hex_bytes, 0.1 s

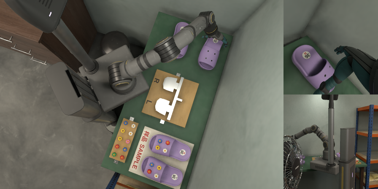R 408 1115 478, -3 100 -5, 93 1 -36, 81, tips 12 -27 93, 18 106 93, 3 107 94. Base. Camera 1236, 0 99 15, 100 0 0

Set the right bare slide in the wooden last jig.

7FF82B82980480281F000800800800800800800800800800800800800
